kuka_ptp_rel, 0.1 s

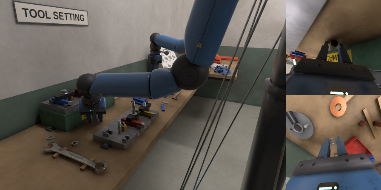R joints 26 23 76 0 -99 -86, 524 -431 100, 0 0 -100, -87 50 0, 24. L joints 9 5 78 33 -71 -73, 529 169 19, 32 -48 -82, 83 56 0, 33. Torso joints 826. Base. Camera 46 718 375, 41 -85 -33, -90 -44 3

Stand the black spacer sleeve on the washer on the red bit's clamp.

R: GRIP(18.2)
L: PTP_REL {A1 0.00, A2 -0.03, A3 0.06, A4 -0.01, A5 -0.02, A6 0.02}
L: GRIP(11.7)
